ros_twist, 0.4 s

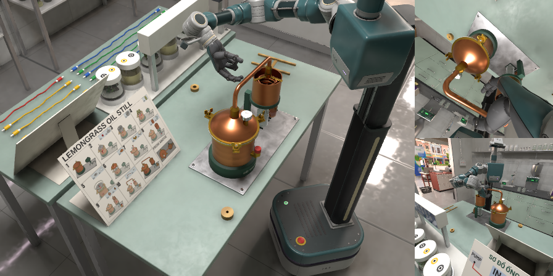R 412 -112 354, -70 71 2, 0 3 -100, 58, tips 15 10 124, 23 83 125, 6 84 125, -10 40 66, -21 39 59. Base. Camera 738 1021 1250, -12 -68 -73, -98 19 -1

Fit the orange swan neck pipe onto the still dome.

twist: {linear: {x: 0.036, y: -0.039, z: 0.046}, angular: {x: -0.21, y: -0.19, z: -0.30}}
gripper: {position: 0.060}
thumb: {thumb_x: 0.000, thumb_y: 0.000, thumb_z: 0.000}
index: {index_x: 0.000, index_y: 0.000, index_z: 0.000}
middle: {middle_x: 0.000, middle_y: 0.000, middle_z: 0.000}
ring: {ring_x: 0.000, ring_y: 0.000, ring_z: 0.000}
little: {little_x: 0.000, little_y: 0.000, little_z: 0.000}
cmd_vel: {linear: {x: 0.000, y: 0.000}, angular: {z: 0.000}}
